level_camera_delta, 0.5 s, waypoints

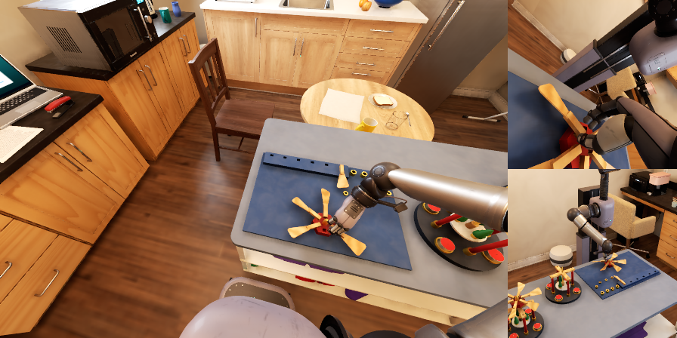R 247 546 185, -12 99 7, -69 -3 -72, 16, tips 12 25 105, 20 53 105, 5 53 105, -8 34 53. Base. Camera 606, 0 81 59, 100 0 0

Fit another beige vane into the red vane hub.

R487503494500500500501t500500500i500500500r500500503 B500500500
